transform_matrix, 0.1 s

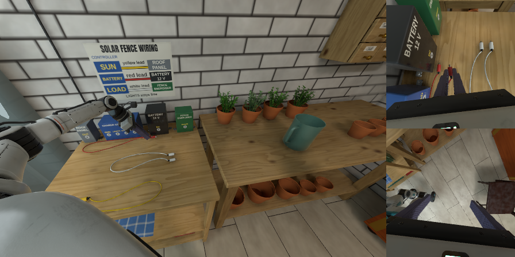R 340 -489 1122, 0 0 -100, 0 -100 0, 128. L 498 552 865, 37 -27 -89, -60 -80 -1, 13. Base. Head 30 38. Camera 145 43 1353, 69 39 -61, 50 -87 0
right matrix: 1.000 0.000 0.000 0.340 0.000 -1.000 -0.001 -0.489 0.000 0.001 -1.000 1.122; gripper: 0.128
left matrix: 0.713 -0.595 0.371 0.498 -0.531 -0.803 -0.268 0.552 0.458 -0.006 -0.889 0.865; gripper: 0.013
base: 0.000 0.000 0.000
head: 0.521 0.658

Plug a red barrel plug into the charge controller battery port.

left matrix: 0.778 -0.486 0.398 0.483 -0.429 -0.874 -0.228 0.563 0.459 0.007 -0.888 0.880; gripper: 0.000
head: 0.519 0.659
